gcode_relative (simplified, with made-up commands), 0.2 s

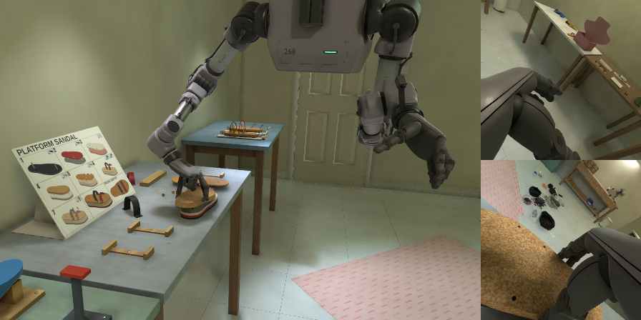R 170 -362 65, 12 11 -99, -25 96 8, 86, tips 15 -6 125, 25 98 127, 5 92 126, -12 43 56, -28 40 51. L 407 310 352, 84 -29 -45, -22 -95 20, 96, tips 15 12 123, 26 -105 124, 5 -106 125, -16 -106 122, -40 -102 103. Base. Camera 1167 337 526, -86 -44 -26, -46 89 3

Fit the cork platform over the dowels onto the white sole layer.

T1 G91 G1 X0.0 Y0.0 Z0.0 A0.0 B0.0 C0.0 S86.4
T1 M100 (thumb) -0.4 -13.0 -2.0
T1 M100 (index) 0.0 5.2 -1.0
T1 M100 (middle) 0.5 9.2 0.5
